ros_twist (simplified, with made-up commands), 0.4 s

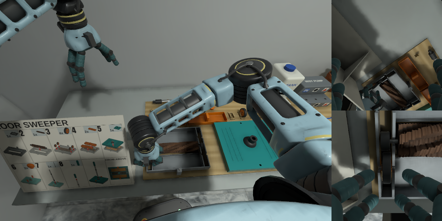R 319 -5 71, 0 1 -100, -20 -98 -1, 33, tips 19 -22 131, 19 27 131, -19 18 131, -19 -19 130. L 558 99 340, 0 0 -100, 64 -77 0, 112, tips 19 66 131, 19 -66 131, -19 -66 131, -19 66 131. Base. Camera 127 -19 618, 59 -16 -79, -26 -97 0

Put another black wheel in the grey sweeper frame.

right_twist: {linear: {x: 0.041, y: -0.194, z: 0.036}, angular: {x: 0.02, y: 0.06, z: 0.00}}
right_gripper: {position: 0.030}
right_thumb: {thumb_x: 0.000, thumb_y: 0.000, thumb_z: 0.000}
right_index: {index_x: 0.000, index_y: -0.009, index_z: 0.000}
right_middle: {middle_x: 0.000, middle_y: 0.004, middle_z: 0.001}
right_ring: {ring_x: 0.000, ring_y: -0.003, ring_z: 0.001}
left_twist: {linear: {x: 0.000, y: 0.000, z: 0.000}, angular: {x: 0.00, y: 0.00, z: 0.00}}
left_gripper: {position: 0.112}
left_thumb: {thumb_x: 0.000, thumb_y: 0.000, thumb_z: 0.000}
left_index: {index_x: 0.000, index_y: 0.000, index_z: 0.000}
left_middle: {middle_x: 0.000, middle_y: 0.000, middle_z: 0.000}
left_ring: {ring_x: 0.000, ring_y: 0.000, ring_z: 0.000}
cmd_vel: {linear: {x: 0.000, y: 0.000}, angular: {z: 0.000}}
